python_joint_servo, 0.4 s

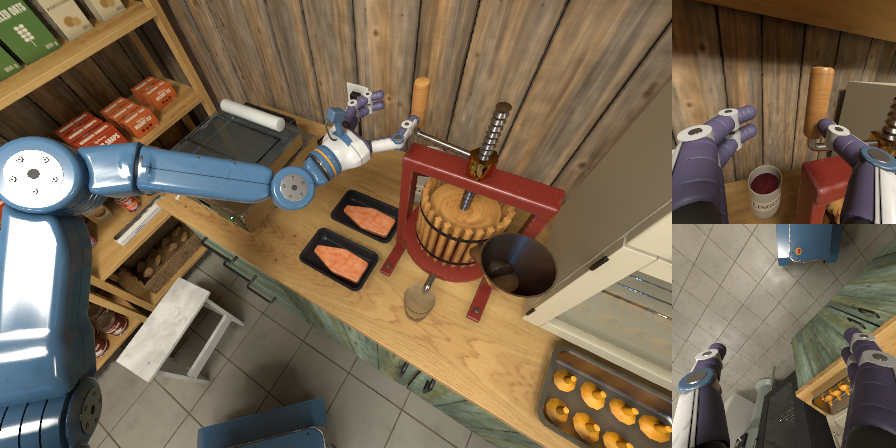R joints 159 0 92 0 -66 -90, 545 -224 343, 0 0 -100, 0 100 0, 126, tips 0 -75 146, 12 74 147, -12 74 147. L joints 162 54 99 -1 45 40, 686 578 463, 88 46 8, 47 -88 0, 67, tips 0 46 144, 12 -38 147, -12 -38 147. Torso joints 830. Camera 533 135 821, 1 55 -84, 97 -21 -13
right.servo_j([2.771, 0.000, 1.600, 0.001, -1.155, -1.571])
right.gripper.move(0.126)
right.move_thumb(0.000, -0.075, 0.146)
right.move_index(0.012, 0.074, 0.147)
right.move_middle(-0.012, 0.074, 0.147)
left.servo_j([2.835, 0.947, 1.737, -0.021, 0.789, 0.707])
left.gripper.move(0.067)
left.move_thumb(0.000, 0.046, 0.144)
left.move_index(0.012, -0.038, 0.147)
left.move_middle(-0.012, -0.038, 0.147)
torso.move(0.830)

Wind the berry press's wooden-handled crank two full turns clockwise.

right.servo_j([2.783, -0.004, 1.612, 0.003, -1.152, -1.570])
left.servo_j([2.678, 0.830, 1.534, -0.109, 0.634, 0.950])
left.gripper.move(0.063)
left.move_thumb(0.000, 0.041, 0.146)
left.move_index(0.012, -0.039, 0.147)
left.move_middle(-0.012, -0.039, 0.147)
